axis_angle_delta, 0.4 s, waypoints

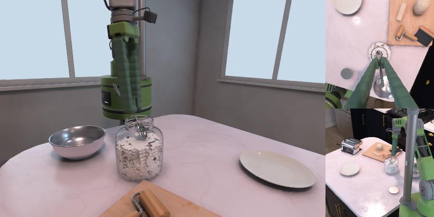R 385 648 201, -4 8 -100, 90 44 0, 6. Camera 643 1084 324, -63 -73 -26, -76 65 2

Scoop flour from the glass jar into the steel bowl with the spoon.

position: -0.7 1.6 -3.0; rotation: -0.53 -0.85 -0.01 0.7; gripper: 0.0
